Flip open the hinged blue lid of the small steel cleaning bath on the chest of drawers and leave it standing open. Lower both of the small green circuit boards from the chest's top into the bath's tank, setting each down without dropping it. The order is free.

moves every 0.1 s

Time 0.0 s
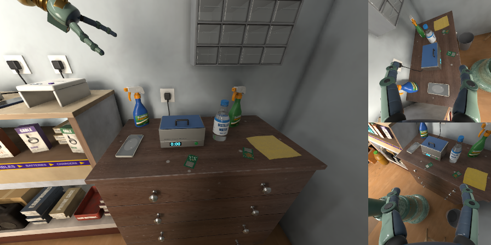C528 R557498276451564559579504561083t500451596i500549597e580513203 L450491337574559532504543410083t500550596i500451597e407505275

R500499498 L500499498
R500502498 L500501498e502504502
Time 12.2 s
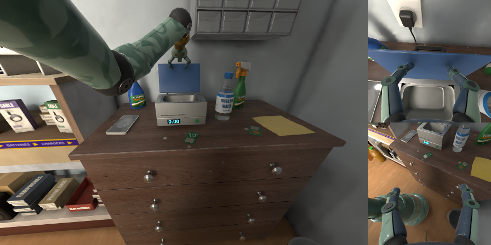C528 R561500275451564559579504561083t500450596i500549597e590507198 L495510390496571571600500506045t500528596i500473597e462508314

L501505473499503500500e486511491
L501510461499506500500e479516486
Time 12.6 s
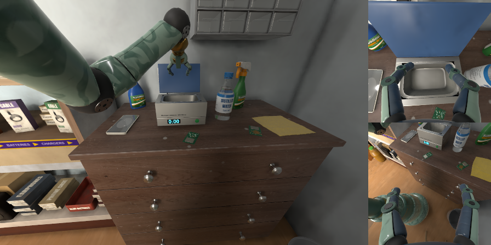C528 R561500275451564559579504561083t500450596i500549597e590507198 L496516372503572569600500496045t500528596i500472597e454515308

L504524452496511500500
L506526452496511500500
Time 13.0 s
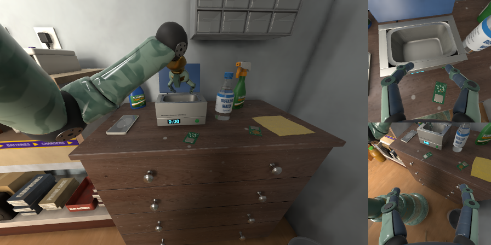C528 R561500277450564558578504562083t500450596i500549597e591507200 L498528352513576564598500481045t500528596i500472597e445523297

L509530456497511501500e486511476
L510532459497510500500e487509477
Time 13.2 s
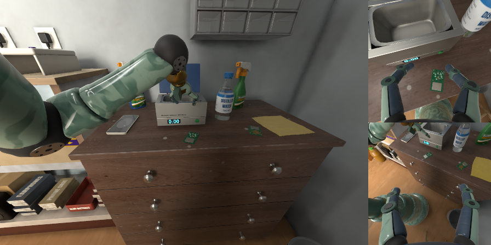C528 R561500277450564558578504562083t500450596i500549597e591507200 L500533345516577562597500475045t500528596i500472597e442525291

L509533464497509500500
L507530473498507501500
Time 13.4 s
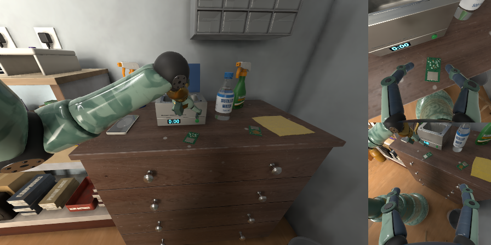C528 R561500277450564558578504562083t500450596i500549597e592507200 L502541337520578559595499468045t500528596i500472597e440527286

L506523481499504501500
L503513490
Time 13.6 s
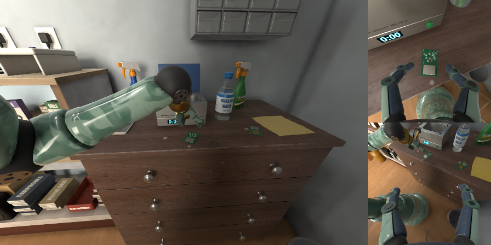C528 R561500277450564558578504562083t500450596i500549597e592507200 L504547332521579557594500465045t500528596i500472597e439529282

hold
L500500499
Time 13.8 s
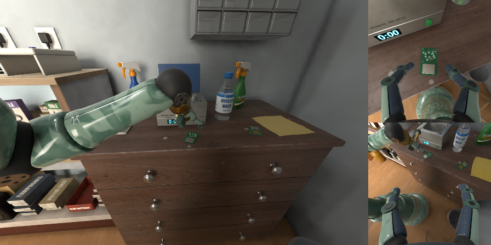C528 R561500277450564558578504562083t500450596i500549597e591507200 L504547332521579557594500465045t500528596i500472597e439529282

hold
L499500500
L500506502500501500500
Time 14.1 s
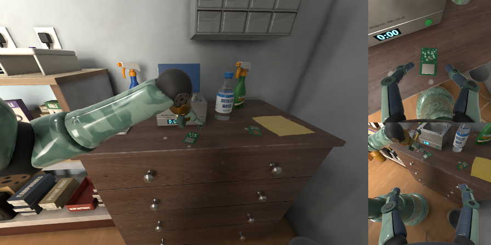C528 R561500277450564558578504562083t500450596i500549597e592507200 L504547332521579557594500465045t500528596i500472597e439529282

L501512504
L502518506
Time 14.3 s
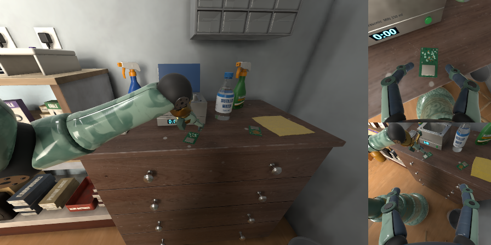C528 R561500277450564558578504562083t500450596i500549597e592507200 L504550333522579557593500464045t500528596i500472597e440529281

L502520507
L501518505501501499500
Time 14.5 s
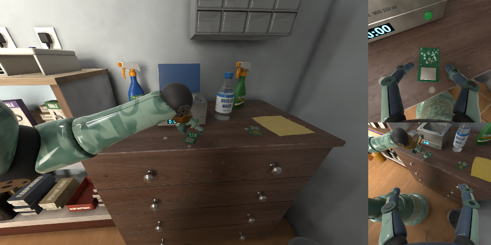C528 R561500277450564558578504562083t500450596i500549597e592507200 L505555335522579557593500464045t500528596i500472597e441530281

L500515502
L500510500500500500500e501500500
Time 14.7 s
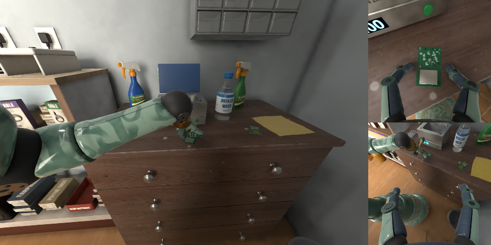C528 R561500277450564558578504562083t500450596i500549597e591507200 L505558336523579557593499463045t500528596i500472597e441531279

L500506500
hold
